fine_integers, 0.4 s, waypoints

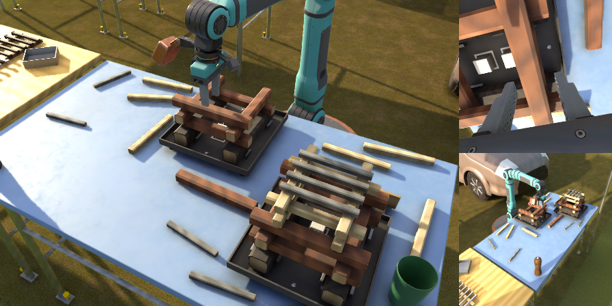R 614 -166 217, 0 0 -100, 100 -7 0, 47. Base. Camera 1428 260 849, -67 -30 -68, -41 91 -1
61378,-16621,21724,-23009,-21385,56,4658,0,0,0

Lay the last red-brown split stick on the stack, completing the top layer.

68566,-12742,20356,-23117,-21255,72,5258,0,-1,-1
